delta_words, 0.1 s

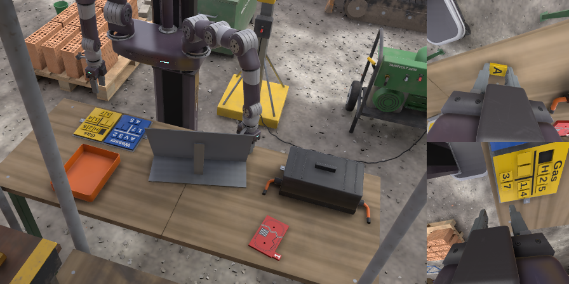R -478 1131 1520, -1 100 0, -30 0 -95, 50. L 204 1251 1269, -1 100 1, 71 1 -71, 37. Base. Camera 1270, 3 69 72, 100 -5 0

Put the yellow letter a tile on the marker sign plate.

R right 6 up 1 away 10 tipaway 0 L left 2 up 12 near 1 tipaway 0 close 11 B500500500
